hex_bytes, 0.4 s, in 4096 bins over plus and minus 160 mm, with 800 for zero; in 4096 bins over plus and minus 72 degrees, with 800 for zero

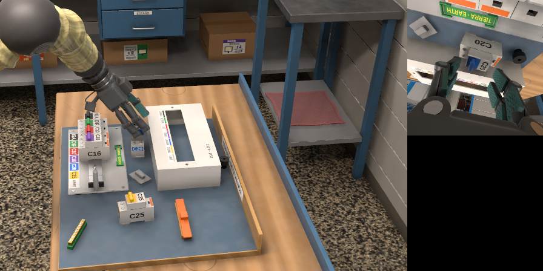R -141 941 1474, 58 81 5, -9 0 100, 65. Camera 1050, 2 55 83, 100 -4 0

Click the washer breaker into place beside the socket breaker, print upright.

8637FF8828008008006C8
